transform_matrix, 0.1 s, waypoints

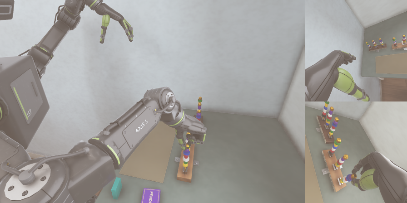R 596 -222 143, 0 0 -100, 99 17 0, 3, tips 9 34 125, 20 59 126, 7 45 77, -10 41 68, -21 40 61. L 425 141 438, 0 0 -100, -100 0 0, 96, tips 15 12 123, 21 -106 124, 4 -106 125, -13 -107 122, -28 -104 102. Base. Camera 393 -632 544, 19 86 -47, 97 -24 -4
right matrix: -0.171 0.985 0.000 0.596 0.985 0.171 0.000 -0.222 0.000 0.000 -1.000 0.143; gripper: 0.003; thumb: 0.009 0.034 0.125; index: 0.020 0.059 0.126; middle: 0.007 0.045 0.077; ring: -0.010 0.041 0.068; little: -0.021 0.040 0.061
left matrix: 0.001 -1.000 -0.002 0.425 -1.000 -0.001 0.000 0.141 0.000 0.002 -1.000 0.438; gripper: 0.096; thumb: 0.015 0.012 0.123; index: 0.021 -0.106 0.124; middle: 0.004 -0.106 0.125; ring: -0.013 -0.107 0.122; little: -0.028 -0.104 0.102
base: 0.000 0.000 0.000

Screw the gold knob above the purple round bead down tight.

right matrix: -0.171 0.985 0.000 0.596 0.985 0.171 -0.001 -0.222 -0.001 0.000 -1.000 0.145; gripper: 0.004; thumb: 0.016 0.031 0.125; index: 0.015 0.062 0.126; middle: 0.007 0.045 0.076; ring: -0.010 0.041 0.067; little: -0.021 0.040 0.060
left matrix: 0.001 -1.000 -0.001 0.425 -1.000 -0.001 0.000 0.141 0.000 0.001 -1.000 0.438
